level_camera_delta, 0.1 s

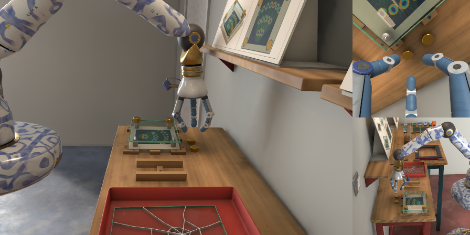R 66 266 808, 10 99 1, 89 -9 44, 43, tips 0 -29 147, 26 15 147, -25 15 146. Base. Camera 342, 2 29 96, 100 -6 0

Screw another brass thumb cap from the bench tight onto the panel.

R505518491494445499499t500500500i500500500m500500500 B500500500
